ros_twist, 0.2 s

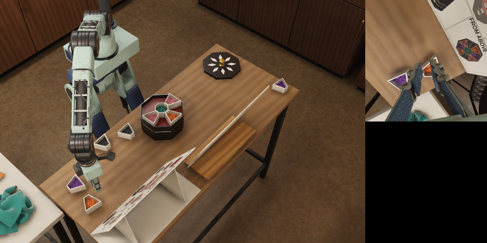R 483 -454 120, -1 2 -100, 96 -29 -2, 20. Base. Camera 1229 -830 1479, -41 47 -78, 75 66 1

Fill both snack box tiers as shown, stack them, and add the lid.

twist: {linear: {x: 0.032, y: -0.148, z: -0.140}, angular: {x: 0.00, y: -0.03, z: 0.40}}
gripper: {position: 0.020}
cmd_vel: {linear: {x: 0.000, y: 0.000}, angular: {z: 0.00}}
